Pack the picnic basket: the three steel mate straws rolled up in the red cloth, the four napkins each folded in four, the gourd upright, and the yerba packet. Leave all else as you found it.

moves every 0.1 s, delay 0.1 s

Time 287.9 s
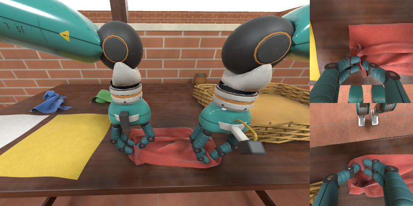C528 R534559293500600500400500505009t500487644i512513646m488513646e605481276 L486559300500600500600500496001t500509641i512491644m488490644e416479287 E500529

Rt500510496i500491497m500491497 Lt500497500i500503500
Lt500497500i500503500m500503500
Rt500499503i500499502m500499502 Li500503500m500503500
Rt500497504i500501503m500501503 Lt500496499i500504499m500504499
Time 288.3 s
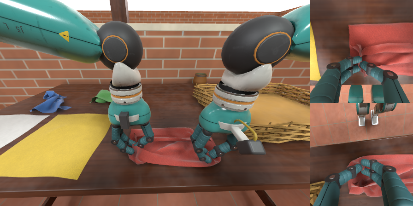C528 R534559293500600500400500505000t500494642i512507644m488506644e605481276 L486560299500600500600500496000t500506641i512494644m488493644e416479287 E500529

Rt500499503i500500502m500500502 Li500504499m500505499
Rt500503501i500496501m500496501 Lt500495499i500504499
Rt500505500i500495500m500495500 Lt500495498
Rt500505500i500495500m500495500 Lt500494498i500505498m500505498
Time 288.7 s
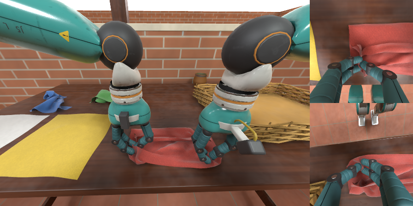C528 R534559293500600500400500504000t500493646i512506647m488506647e605481276 L486559299500600500600500496000t500505642i512494644m488494645e416479287 E500529

Rt500506499i500494499m500495499 Li500506498m500506498
R500498500t500506497i500494497m500495498 L500499499
R500497500t500512494i500489495m500491496 L499497498t500494497
R501495499500499500500t500516492i500486493m500488494 L499494497i500506498e498493501
R502493498 L499492497t500493497
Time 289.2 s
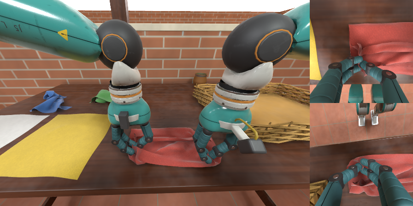C528 R534558293500600500400500505000t500494646i512505648m488503647e605480276 L486559299500600500600500496000t500505643i512495645m488494645e416478287 E500529

R502492498 L498492497m500506498
R501492499t500514493 L498491496500499500500
R501492499 L499492496m500507497
R501492498 L499492496i500506497
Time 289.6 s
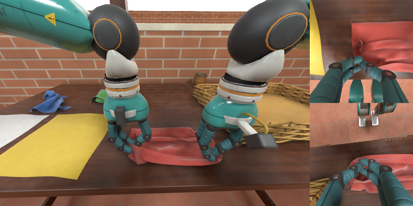C528 R535555292500600500400500504000t500495646i512505648m488502647e606478276 L485555297500600500600500496000t500505643i512495645m488494645e415475287 E500529

R501492498e502492500 L498492496
R501492498 L498492496
R501493499 L499493497
R501495499 L500495498
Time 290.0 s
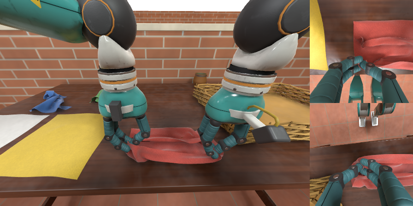C528 R535551291500600500400500504000t500495646i512505648m488502647e607475276 L485551296500600500600500497000t500505643i512495645m488494645e413473286 E500529

L500497499
hold
hold
hold
R501497500 L500497500
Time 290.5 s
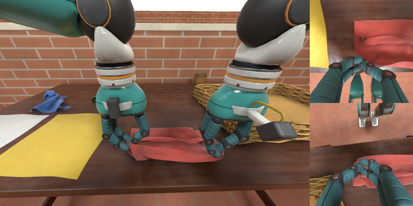C528 R536550291500600500400500504000t500495646i512505648m488502647e607475275 L485550295500600500600500497000t500505643i512495645m488494645e413472286 E500529

R501495501 L499495500
R501492501 L499492500
R501490501 L499490500
R501488502 L498488500
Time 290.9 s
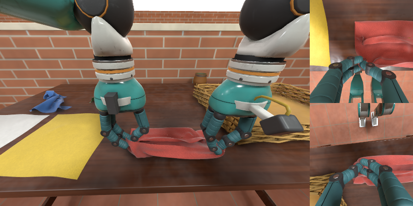C528 R536547291500600500400500504000t500495646i512505648m488502647e608473275 L484547295500600500600500497000t500505643i512495645m488494645e413471286 E500529

R502489502 L498489500
R502489501 L499489500
R502489501 L499489500500501500500
R501488502 L499488500
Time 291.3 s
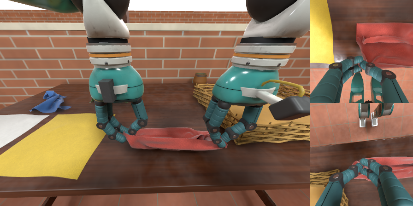C528 R537542292500600500400500504000t500495646i512505648m488502647e608470275 L484542295500600500600500496000t500505643i512495645m488494645e412468286 E500529

R501489501 L498489500
R501491501 L498491500
R501494501 L499494500
R501497501 L500497500
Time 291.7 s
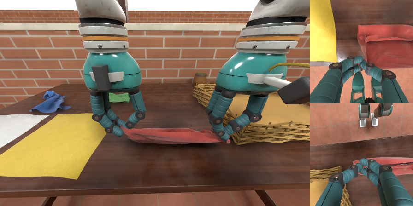C528 R537538293500600500400500504000t500495646i512505648m488502647e609468274 L483538295500600500600500496000t500505643i512495645m488494645e410465286 E500529

hold
hold
hold
R500499503 L500498503
R501497506 L500496507
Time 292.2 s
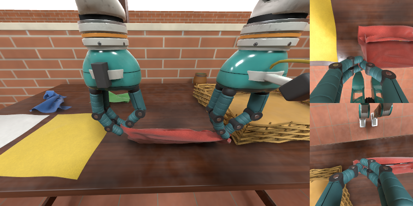C528 R538537293500600500400500504000t500495646i512505648m488502647e609467274 L483537295500600500600500496000t500505643i512495645m488494645e410465286 E500529

R501496510500501500500 L499495511
R502496513 L499495514
R502497515 L499495515
R501497516 L500496515
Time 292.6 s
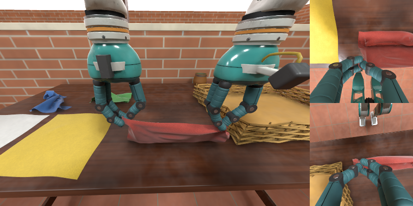C528 R538536298500600500400500505000t500495646i512505648m488502647e609467275 L483535301500600500600500496000t500505643i512495645m488494645e411464286 E500529

R501498516 L501498516
R501499516 L501499516
R500500516499500500500 L500500516499500500500
R500501516498500500500 L500501516498500500500
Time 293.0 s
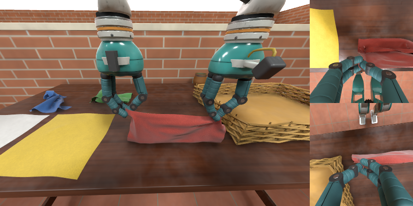C528 R538535305500600500400500505000t500495646i512505648m488502647e607467276 L483534308500600499600500496000t500505643i512495645m488494645e412464286 E500529

R501502516498500500500 L501503516498500501500
R501503516498500500500e494500504 L501503516498500501500
R501505515e493500504 L501504516
R501505515498500500500 L500505516498500500500
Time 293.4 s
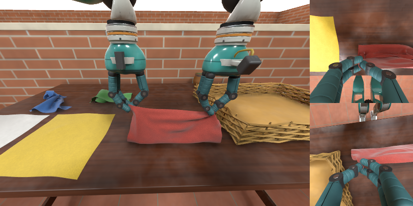C528 R539536312500600496400500505000t500495646i512505648m488502647e604467278 L483536315499600496600501496000t500505643i512495645m488494645e416465288 E500529

R501507515 L500506515498500500500
R501508515498500500500 L501508514498500500500
R501508514498500500500 L500509514498500500500
R501509513498500500500 L500509513498500500500
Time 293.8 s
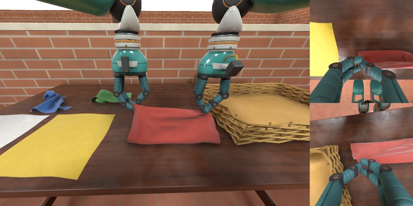C528 R539540318500600493400500505000t500495646i512505648m488502646e600469280 L484539321499600493600501496000t500505643i512495645m488494645e420468289 E500529

R500511512498500500500 L500510512498500500500
R500511511498500500500 L501511511498500500500
R501512510497500500500 L501512511498500500500
R501513510497500500500 L501513511497500500500
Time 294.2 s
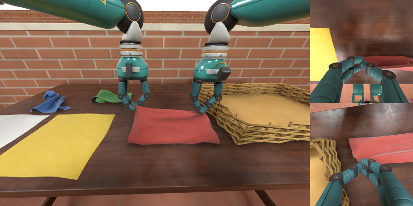C528 R539544324500599489400500505000t500495646i512505648m488502646e596473282 L484543326499599489600500496000t500505643i512495645m488494645e424471290 E500529

R500514510497500500500 L500514510497500500500
R501513509497500500500 L500513508497500500500
R500510506498500500500 L500511506497500500500
R500508503498500500500 L500508504
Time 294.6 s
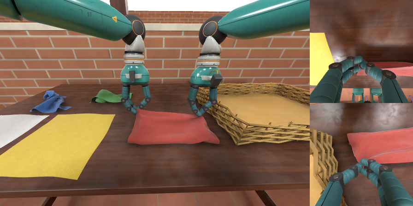C528 R539550327499599484400500505000t500495646i512505648m488502646e591477284 L484549330499599484600500496000t500505643i512495645m488494645e430475290 E500529

R501505502 L500504502
hold
hold
hold
R500501500501500500500 L500501501
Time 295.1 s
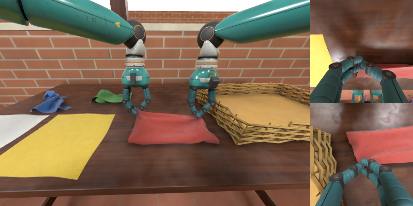C528 R539552328499598482400500505000t500495646i512505648m488502646e590478285 L484551331499599483600500496000t500505643i512495645m488494645e432477290 E500529

R500502502 L500503502
R500504503501499500500 L500505503501500500500
R500506503501499500500 L500507504
R500507503502500500500 L500507504501500500500
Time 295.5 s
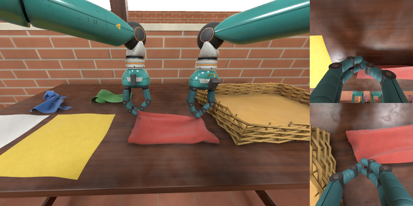C528 R539553329499599484400500504000t500495646i512505648m488502646e589479285 L484552332499599484600500496000t500505643i512495645m488494645e432477290 E500529

R500507503502500500500 L500507503502500500500
R500506502502500500500 L500507503502500500500
R500506502502500500500 L500508502502500499500
R501507502503500500500 L501508502503500499500
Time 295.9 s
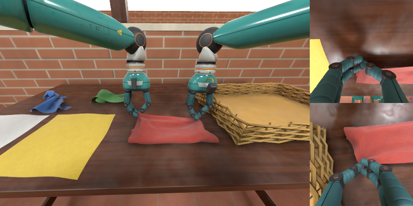C528 R539556330499599486400500504000t500495646i512505648m488502646e589480285 L484555333499599486600500496000t500505643i512495645m488494645e433479290 E500529

R500507501503500500500 L500507502504500500500
R500506501503500500500 L500506501503500500500
R501504501 L500504500502500500500
R501502500501500500500 L500502500
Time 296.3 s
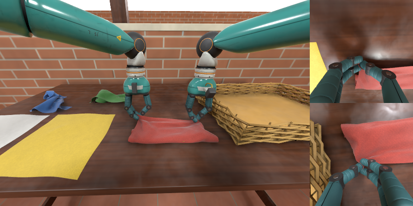C528 R539559331499600491400500504000t500495646i512505648m488502646e590481284 L484559334500600490600500496000t500505643i512495645m488494645e432480290 E500529

R500501500
hold
hold
R501500501503500500500i500487494 L499502500503500500500
